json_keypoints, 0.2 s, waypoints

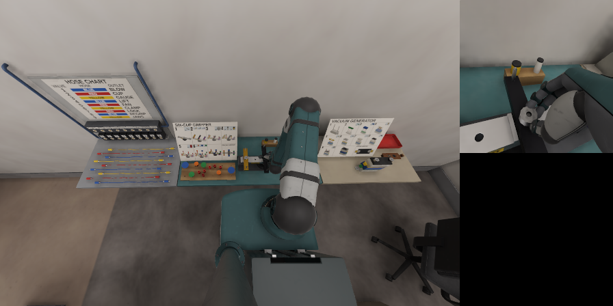R 468 -78 93, 26 29 -92, 73 -68 -1, 7, tips 5 39 121, 24 64 125, 7 60 124. Head 0 62. Camera 4 171 1037, 47 0 -88, 0 -100 0
{"arm": {"points": [436.7, -113.4, 203.3, 457.7, -69.2, 92.9, 477.9, -87.8, 92.7], "thumb": [5.2, 39.3, 120.7], "index": [24.4, 63.7, 124.9], "middle": [6.9, 59.8, 123.7]}, "head": [0.001, 1.083]}

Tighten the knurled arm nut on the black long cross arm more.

{"arm": {"points": [436.6, -112.6, 203.2, 460.2, -70.7, 92.7, 475.3, -84.6, 92.6], "thumb": [11.5, 48.8, 117.2], "index": [23.5, 57.7, 122.4], "middle": [6.4, 55.0, 121.1]}}
